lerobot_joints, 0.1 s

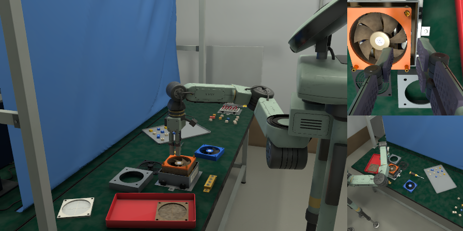R joints 76 101 -77 112 -75 97 -141, 645 -142 165, 1 0 -100, 2 100 0, 30. Torso joints 604. Base. Camera 240 1002 712, 32 -89 -31, -94 -34 -2
{"j1.pos": 76.4, "j2.pos": 101.4, "j3.pos": -76.6, "j4.pos": 111.9, "j5.pos": -74.7, "j6.pos": 97.4, "j7.pos": -140.9, "grip.pos": 25, "t1.pos": 603.9, "forward.pos": 0.0, "left.pos": 0.0, "turn_left.pos": 0.0}

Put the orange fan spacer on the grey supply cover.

{"j1.pos": 77.6, "j2.pos": 100.9, "j3.pos": -76.8, "j4.pos": 113.0, "j5.pos": -74.7, "j6.pos": 97.6, "j7.pos": -141.2, "grip.pos": 25, "t1.pos": 604.0, "forward.pos": 0.0, "left.pos": 0.0, "turn_left.pos": 0.0}
